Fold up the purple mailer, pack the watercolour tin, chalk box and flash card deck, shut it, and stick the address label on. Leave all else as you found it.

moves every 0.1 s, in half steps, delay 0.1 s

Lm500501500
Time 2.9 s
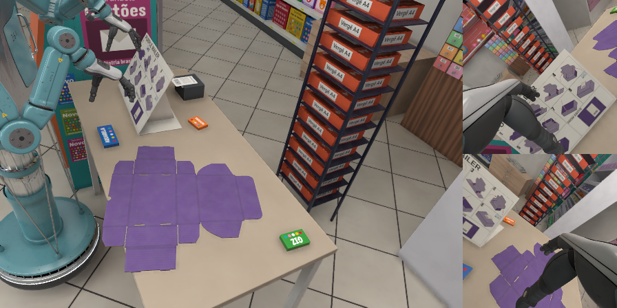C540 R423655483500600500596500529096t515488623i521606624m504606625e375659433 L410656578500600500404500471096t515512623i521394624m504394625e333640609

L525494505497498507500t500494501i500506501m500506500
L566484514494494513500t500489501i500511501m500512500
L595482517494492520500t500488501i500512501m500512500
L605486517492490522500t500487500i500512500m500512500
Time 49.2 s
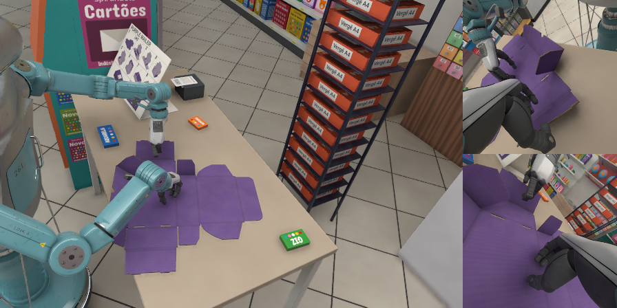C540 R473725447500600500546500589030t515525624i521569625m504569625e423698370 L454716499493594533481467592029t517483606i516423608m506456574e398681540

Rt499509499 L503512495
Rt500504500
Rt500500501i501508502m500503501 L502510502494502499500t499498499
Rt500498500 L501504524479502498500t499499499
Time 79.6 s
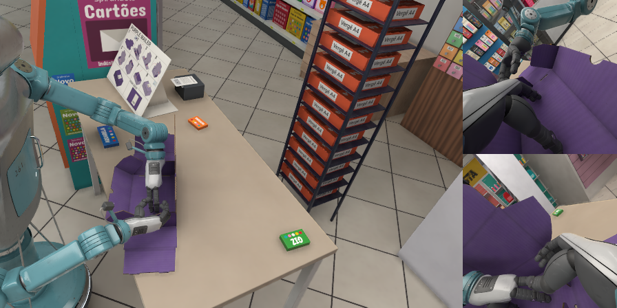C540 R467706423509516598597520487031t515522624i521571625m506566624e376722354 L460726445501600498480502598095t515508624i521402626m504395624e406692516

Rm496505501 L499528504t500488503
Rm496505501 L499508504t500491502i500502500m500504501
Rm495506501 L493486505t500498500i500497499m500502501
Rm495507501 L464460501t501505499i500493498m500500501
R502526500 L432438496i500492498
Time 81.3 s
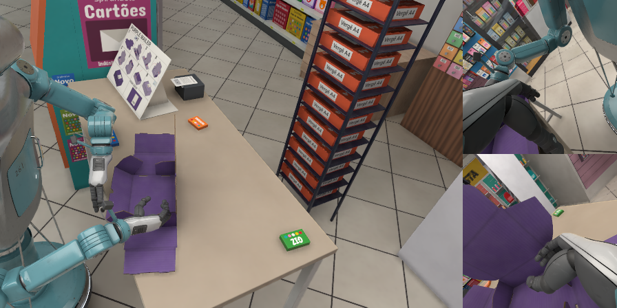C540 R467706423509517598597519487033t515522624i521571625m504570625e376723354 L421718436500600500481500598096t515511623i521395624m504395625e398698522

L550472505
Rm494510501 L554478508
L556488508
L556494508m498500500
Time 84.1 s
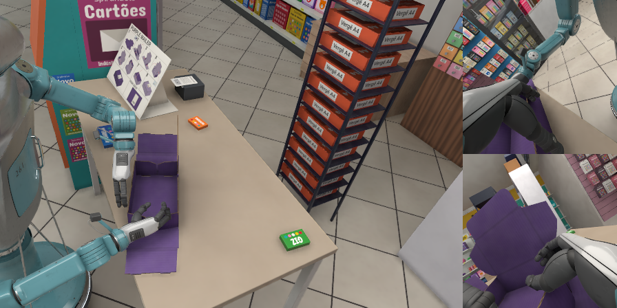C540 R467710423517517597597480486034t517523625i521571625m504572625e373720344 L437712438500600500481500598096t515511623i521395624m504394625e405692520

hold
Rt491495499
Rt491494499m499498499
L498496498t500493501i500508501m500504500
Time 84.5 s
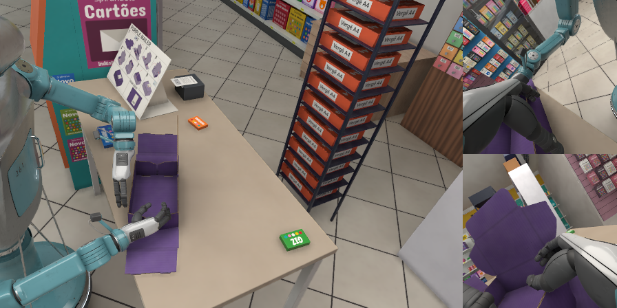C540 R467710422517517597597480486032t516524625i521571625m504571626e373720344 L437712438500600500481500598096t515511623i521395624m504394625e405692520

Rt491493499m499498499 L487484498t500488501i500513501m500510500
L484464501t500486501i500514501m500512500
Rt491493499 L502440512t500489500i500512500m500512500
Rt491493499 L530430527t500489500i500510500m500512500
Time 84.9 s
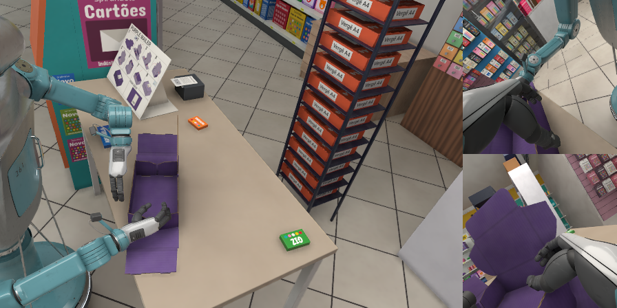C540 R467710422517517597597480487032t515524624i521571625m504571625e374720344 L435706438500600500481500598076t516498625i521409626m504405625e406691520

Rm499499500 L554448549t500496500i500504500m500511500
Rt491492499 L569472566500502500500t500495500i500503500m500505500
L577484573500502500500t500499500m500499500
L575486575t500488499i500508499m500502499
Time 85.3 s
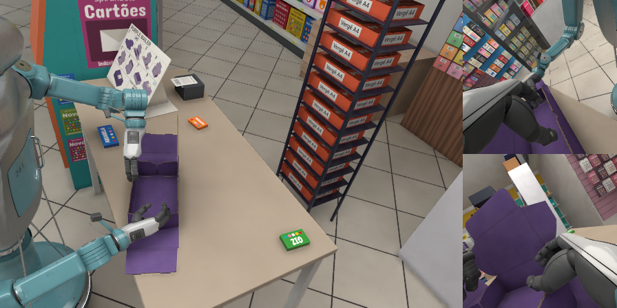C540 R467710422517518597597481487033t515523624i521571625m504571625e374720344 L447697449500600499482501598060t516491625i521416626m504416625e409684523

Rm499500500 L568486579498502500500t500499500i500501500m500502500
L555484585491502498500
L530482596481500495500t500504500
L505482605475498495500
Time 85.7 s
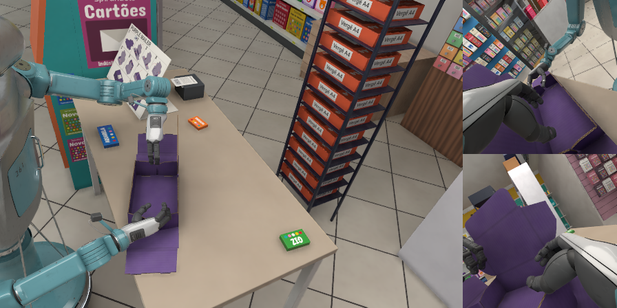C540 R467710422517518597597481487034t515522624i521571625m504571625e374720344 L459693466501600495483505598055t515488625i521418625m504417625e408679528

L490482608471500495500
Rm499500501 L485486605471500495500
L488498598473500495500
Rt492493500 L490508587475500497500
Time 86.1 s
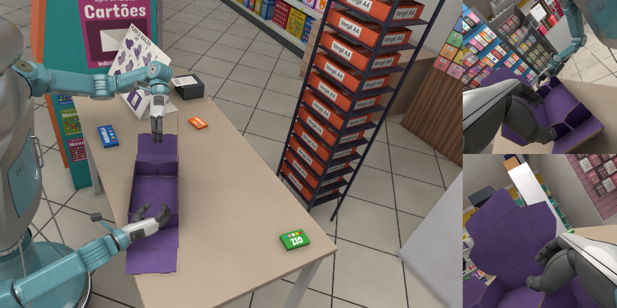C540 R467710422517518597597481487034t515522624i521571625m504571626e374720344 L457689488505596474483527595056t515489624i521418626m504418625e396682541

L493518572479500498500
L495524562483500497500
Rm499499499 L495528558485500497500
L494528556486500499500
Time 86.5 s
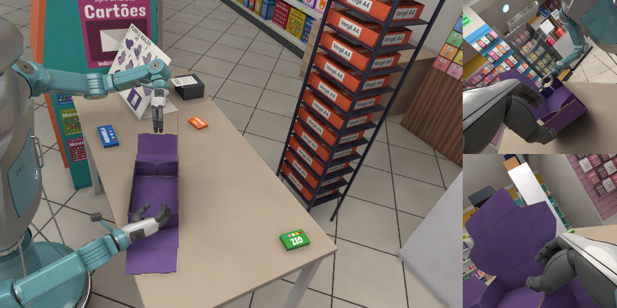C540 R467710422517518597597481487035t515521625i521571625m504572626e373720344 L456693502507591459484541590056t515489624i521418626m504418625e388685546

L496528556486500499500
Rt492495499 L497526549487500498500
L499514529
L500506508
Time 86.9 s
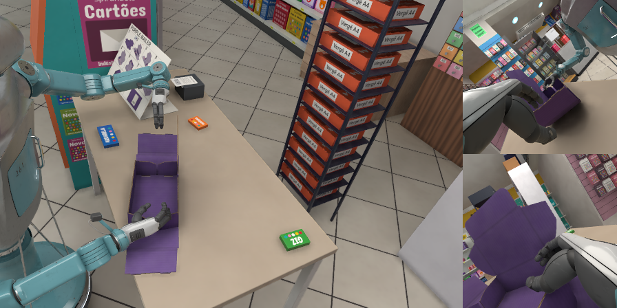C540 R467710422517518597597481487035t515521625i521571625m504571625e373720344 L455698513509586450485550585056t515489624i521418626m504418625e384687547

Rt492495499m498499500
hold
hold
hold
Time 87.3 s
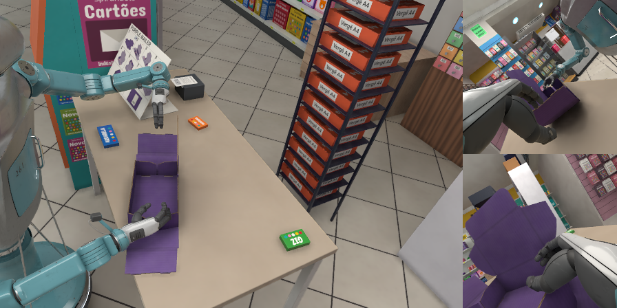C540 R467710422517518597597481487034t515522624i521571625m504571625e373720344 L454698513509586451485550585056t515489624i521418626m504418625e384687548

L502500500
L502498498
Rm499499500
hold
Rt493494499
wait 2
L500522492498500500500
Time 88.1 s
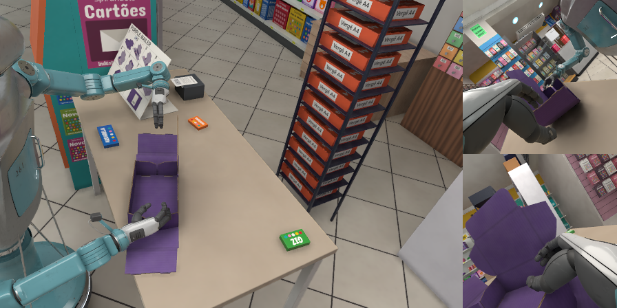C540 R467710422517518597597480487033t515523624i521571625m504571625e374720344 L454697513509587451485550585056t515489624i521418626m504418625e384687548

L502548479496500499500
L504548467496500499500
Rt493493500 L506528456496500499500e494518489
L507502450
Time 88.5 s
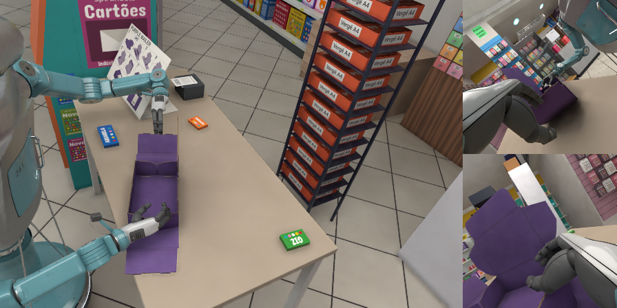C540 R467710422517518597597480487033t515523624i521571625m504571625e374720344 L454703510509586449485552584056t515489624i521418626m504418625e382690546

Rt494493500 L506486448
Rm500499500 L508478446
L508474446
L508480444
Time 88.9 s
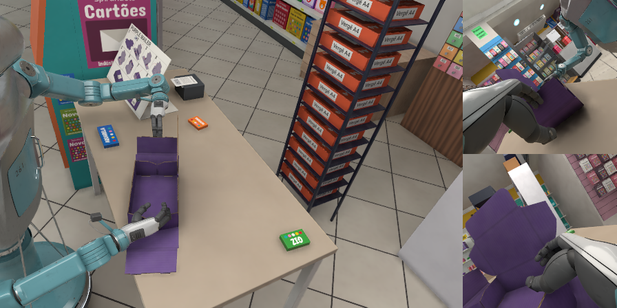C540 R467710422517518597597480487035t516521624i521571625m504571625e374720344 L456702498509585448485553583056t515489624i521418626m504418625e383692544

Rm499500500 L507490442
Rt493495499 L509498437504500501500
L509500437513500502500
L509502439521500504500
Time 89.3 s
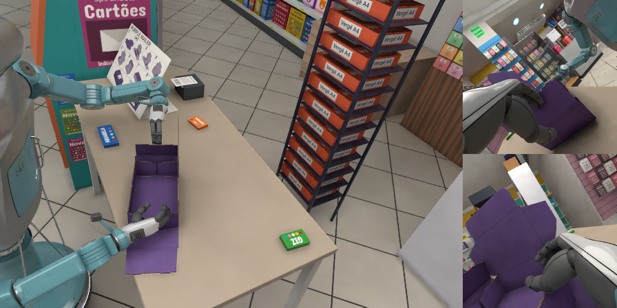C540 R467710422517518597597481487035t517521625i521571625m505572625e374720344 L457699488509585448485553584056t515489624i521418626m504418625e386693540

Rt494494500 L508506446530500507500
Rm498499500 L507512452534500508500i500499500
Rm498498500 L507518460536500506500
L506522466536500506500
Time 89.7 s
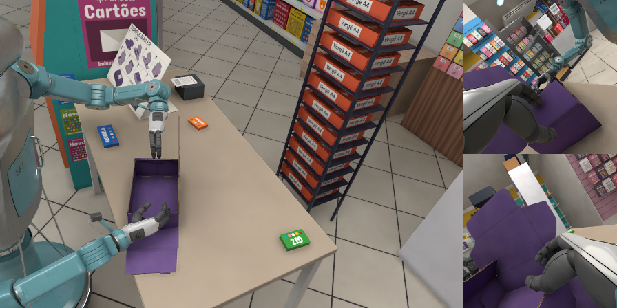C540 R467710422517518597597481487035t517522624i521571625m505572625e374719344 L458701475505594467483534593055t515489624i521419625m504418625e394690537

L505526471536500507500i500498500
L504532477536500507500
Rm499498499 L503538483536500507500i500498500
L502542489538500505500
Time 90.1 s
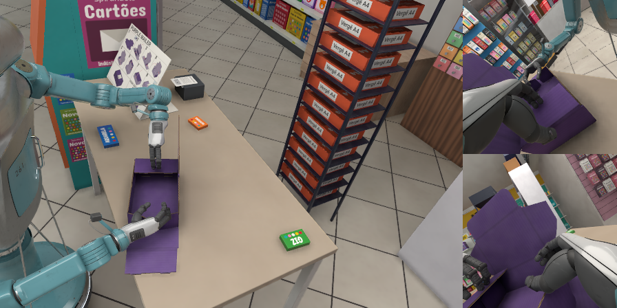C540 R467710422517517597597480487035t517521624i521571625m504572626e374719344 L459706470501600492482508598056t515489624i521418625m504419625e401686532

L502544491536500506500i500501500
Rt494495500m498498500 L503532495525500505500i500501500
Lm500499501
hold
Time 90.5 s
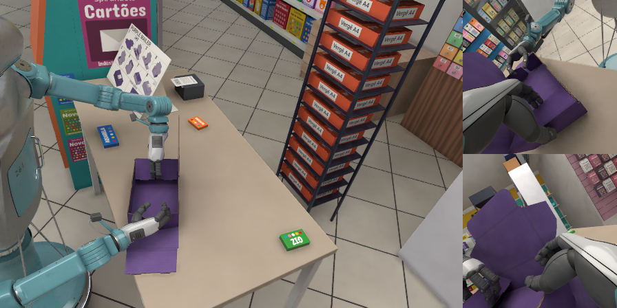C540 R467710422517517597597480487035t517521625i521571625m504572625e374719344 L459714469497599516483484597056t515489624i521418625m504418625e406684527

L502502500
Rt494496499m499497499
L502504502501500496500t500496500i500504500m500504500
L503506506501502482500t500490500i500509500m500510500
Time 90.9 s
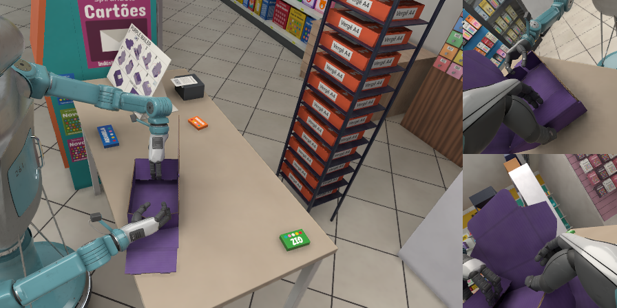C540 R467710423517517597597480487035t517522624i521571625m504572625e374719344 L459714469497599517483483597056t515489624i521418625m504417626e407683527

L506508511500504469500t500488500i500512500m500513499
Rt494495500 L508510513499504464500t499502500i500512500m500502500
L508510511499504464500t499492499i500503499m500500499
L508512511501504463500t500485497i500506498m500502499
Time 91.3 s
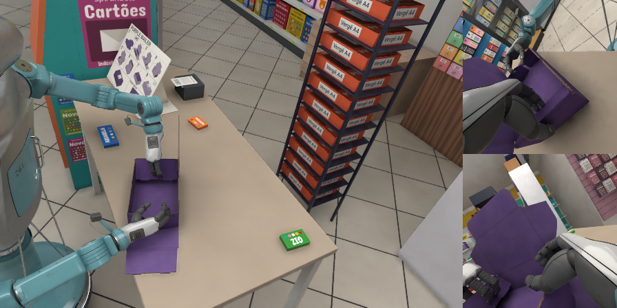C540 R467710423517517597597480487034t518522624i521571625m504571625e374719344 L461715471519597516482487597041t515484625i521430626m504425626e402686532

L506512511501504461500t501490498i500501499m500502499
L506514509501504461500t500492499i500506499m500506499
Rm499498500 L505516507501504463500t500494500i499508499
L505518507503504463500t500494499i499509498m500505499
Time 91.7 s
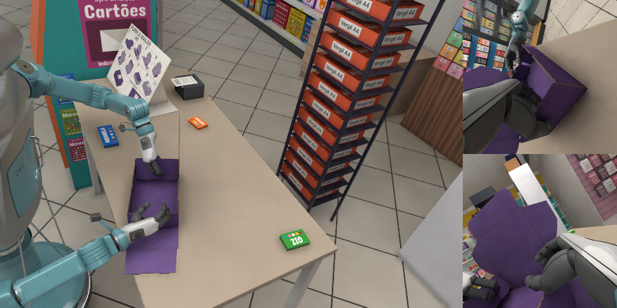C540 R467710423517517597597480487034t518522624i521571625m504571625e374719344 L462717473545588516482492598029t516474623i521432624m504429624e393690538

L504520509503502463500t500492499i499508499m500505500
L504526511502502467500t500491498i500509499m500505500
L507528513499502474500t501491498i500509498
L506524511499500486500t502489497i500511497m500504499
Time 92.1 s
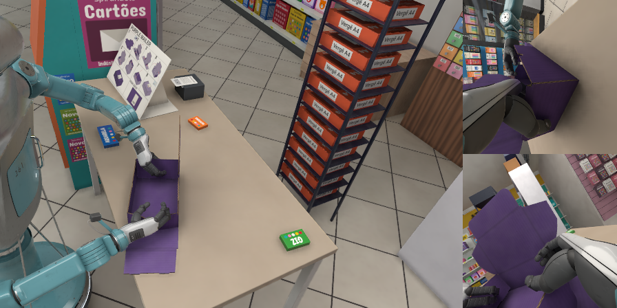C540 R466710422517517597597480487035t518522624i521571625m504571625e374719344 L463719474566573515483496598020t514470623i521436624m504435624e383694542

Lt502489497i500511497m500504499
Lt502489497
Lt503488497m500503500
Lt503489497i499508498
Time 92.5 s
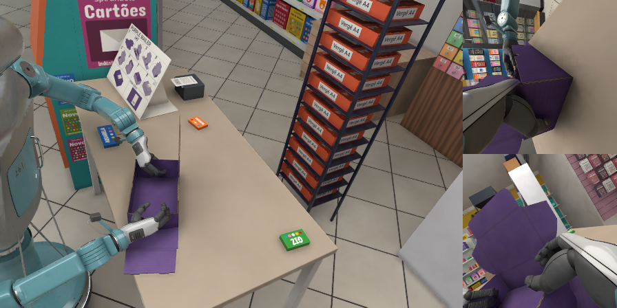C540 R466710422517517597597480487035t518521624i521571625m504571625e373719344 L463720474570570514483497598014t514468622i521439624m504439623e380696543

Rt494496500 Lt502494499i500505499m500500501
L507512505t502497500
Lt503487496i500512496m500503498
Rt494497500 Lt504482494i499514495m500505497
Lt504479493i499516495m500507497
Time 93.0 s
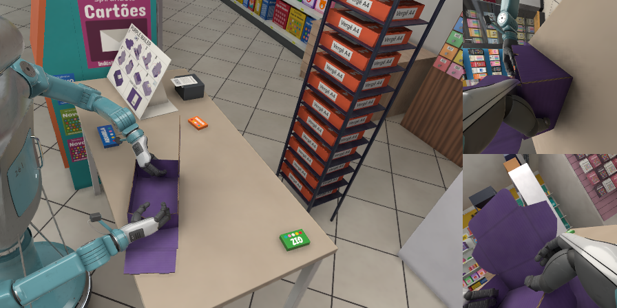C540 R466710422517517597597480487035t518521625i521571625m504571625e373719344 L463720474570570514483497598013t515467623i521440624m504440623e380696543

hold
Lt504479492i499516495
Rt494498499 Lt504477491i499517494m501507498
Lt505476490i499517493
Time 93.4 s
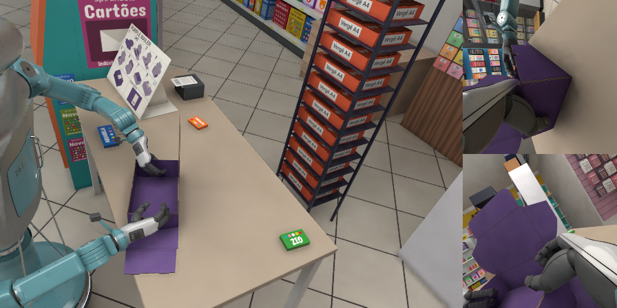C540 R466710423517517597597480487035t518521625i521571625m504571625e373719344 L463720474570570514482497598009t514466623i521442624m504441623e380696543

Rm498498500 Lt505475490i498518493m501508497
Lt505474489i498518492m500508496
Lt505473489
Lt506472488i499519492m500509496
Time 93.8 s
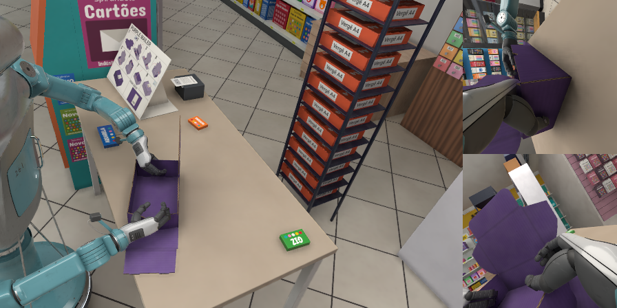C540 R466710423517517597597480487034t518523624i521571625m504572626e373720344 L463720475570570515482497598007t514465623i522443624m504443623e380696543

Rt494496500
Lt506471487i498520491
Lt508471486i502520490m501510495
Rm499497500
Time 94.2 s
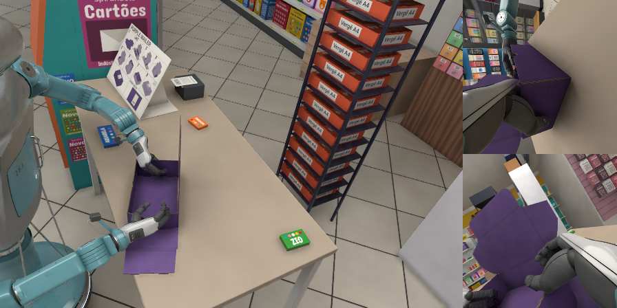C540 R466710423517517597597480487034t518522624i521571625m504572626e373720344 L464720475570570515482497598005t514464623i523444624m504443623e380696543

hold
hold
Rm499498499
hold
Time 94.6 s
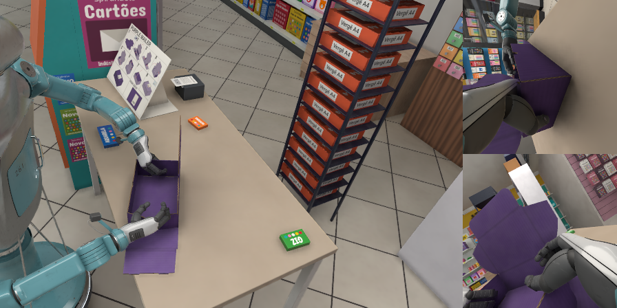C540 R466710423517517597597480486034t518522625i521571625m504571626e373720344 L464720475570570515482497598003t515463622i525445624m505444623e380696543

hold
L500520500t506475489i495515493
L500530502t506480492i495513494m499507496
L501538504t506483494i496510496m499506497
L503544504t504484494i499509496m500503499
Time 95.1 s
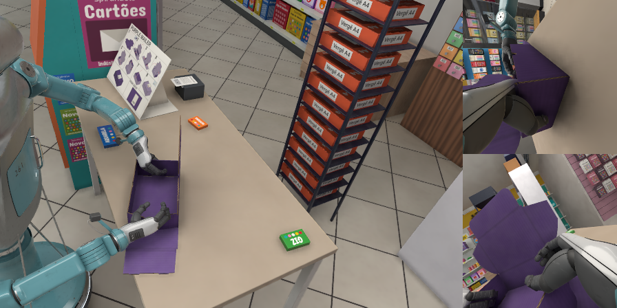C540 R466710423517517597597480486034t518522625i521571625m504571625e373719344 L464721475570569515482497598003t513463622i521445624m505444623e379696543

L503550506t504485495i500507497m500501500
L501550506t504486496i501506498
L503550506t505487496
L503548506t505487496i500505498
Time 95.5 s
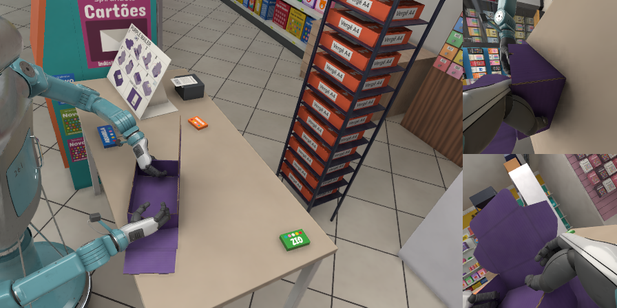C540 R466710422517517597597480487034t518522625i521571625m504571625e374719344 L463723475569571515482498598005t511465623i521446623m504444623e379697542

L503544507t506488496m500501500
Rt493495500 L503538507
L503526507i500505499
L503514506t506489497
